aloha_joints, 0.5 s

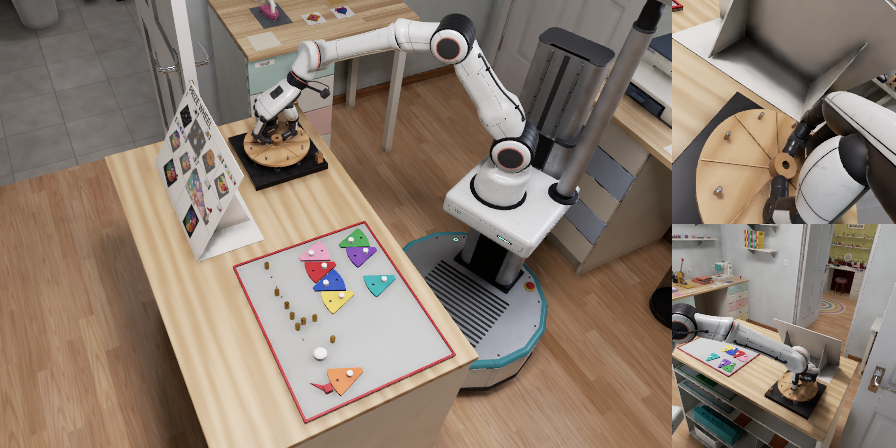R joints 71 34 84 29 52 -87, 400 -607 58, 3 3 -100, 92 -40 2, 15, tips 25 40 155, 25 89 157, 9 64 89, -14 61 79, -31 59 72. Torso joints 464. Base. Camera 1360 394 1267, -52 -40 -75, -65 75 5
[1.239, 0.601, 1.458, 0.515, 0.901, -1.527, 0.11, 0.025, 0.040, 0.155, 0.025, 0.089, 0.157, 0.009, 0.064, 0.089, -0.014, 0.061, 0.079, -0.031, 0.059, 0.072, 0.464, 0.000, 0.000, 0.000]

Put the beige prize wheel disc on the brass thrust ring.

[1.239, 0.614, 1.469, 0.538, 0.880, -1.546, 0.00, 0.027, 0.053, 0.150, 0.027, 0.078, 0.152, 0.009, 0.064, 0.089, -0.014, 0.061, 0.079, -0.030, 0.059, 0.073, 0.464, 0.000, 0.000, 0.000]
